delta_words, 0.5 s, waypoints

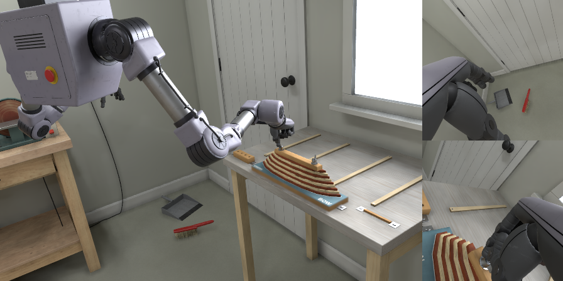R 197 533 1259, 7 99 16, 40 -17 90, 0, tips 21 44 80, 20 36 119, 5 43 75, -11 40 66, -27 38 60. L -508 368 1596, 0 100 1, -52 1 -86, 96, tips 15 12 123, 26 -105 124, 5 -106 125, -16 -106 122, -39 -100 104. Base. Camera 661, -5 36 93, 99 13 0

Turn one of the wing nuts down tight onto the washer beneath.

R right 10 near 5 cw 16t500500501i500505502m500500500r500500501l500500500 L right 0t500500500l500500500 B500501500
